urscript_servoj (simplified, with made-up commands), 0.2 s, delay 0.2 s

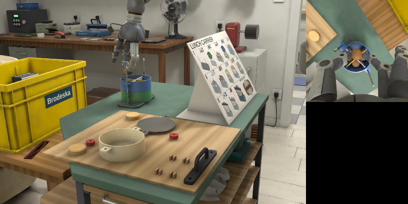R joints 9 58 4 61 -12 64 13, 805 -52 148, 13 11 -98, 76 -65 3, 30, tips 0 -28 175, 30 113 167, 0 25 178, -30 117 164. Torso joints 759. Base. Camera 59 1044 415, 48 -83 -30, -87 -50 -2
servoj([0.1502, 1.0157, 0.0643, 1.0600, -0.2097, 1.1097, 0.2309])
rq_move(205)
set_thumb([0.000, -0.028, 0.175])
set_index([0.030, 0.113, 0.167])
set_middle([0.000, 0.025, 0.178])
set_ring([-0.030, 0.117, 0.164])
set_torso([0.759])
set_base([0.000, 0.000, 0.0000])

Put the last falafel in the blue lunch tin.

servoj([0.1511, 1.0264, 0.0672, 1.0636, -0.2061, 1.0935, 0.2269])
rq_move(230)
set_thumb([0.000, -0.025, 0.175])
set_index([0.030, 0.113, 0.166])
set_middle([0.000, 0.020, 0.177])
